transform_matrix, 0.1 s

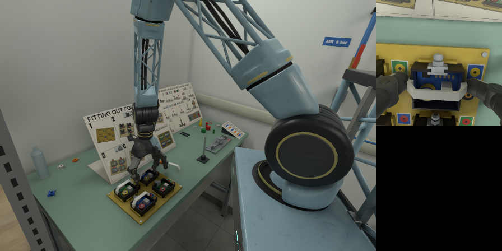R 500 -242 40, 0 2 -100, -45 -89 -1, 70, tips 0 -51 176, 30 93 177, 0 43 172, -30 93 177. Base. Camera 250 362 584, 12 -89 -43, -98 -17 8
matrix: 0.895 -0.447 -0.003 0.500 -0.447 -0.894 0.016 -0.242 -0.010 -0.013 -1.000 0.040; gripper: 0.070; thumb: 0.000 -0.051 0.176; index: 0.030 0.093 0.177; middle: 0.000 0.043 0.172; ring: -0.030 0.093 0.177
base: 0.000 0.000 0.000

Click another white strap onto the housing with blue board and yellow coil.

matrix: 0.894 -0.447 -0.003 0.500 -0.447 -0.894 0.019 -0.242 -0.011 -0.016 -1.000 0.040; gripper: 0.073; thumb: 0.000 -0.057 0.176; index: 0.030 0.101 0.173; middle: 0.000 0.042 0.173; ring: -0.030 0.102 0.173
